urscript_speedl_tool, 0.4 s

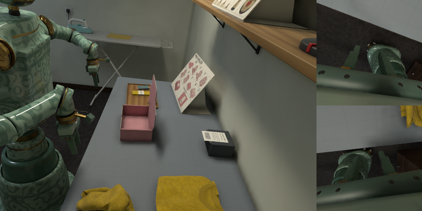R -251 582 651, 15 99 1, 10 0 -99, 44. L -309 583 1228, 14 99 2, 10 0 -100, 44. Base. Camera 695, 6 49 87, 99 -11 0

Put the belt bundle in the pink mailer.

speedl(in_tool([0.000, 0.000, 0.000, 0.00, 0.00, 0.00]), a=5) # right
rq_move(152) # right
speedl(in_tool([0.028, -0.009, 0.007, 0.01, 0.03, -0.02]), a=5) # left
rq_move(88) # left
set_base([0.000, 0.000, 0.000])
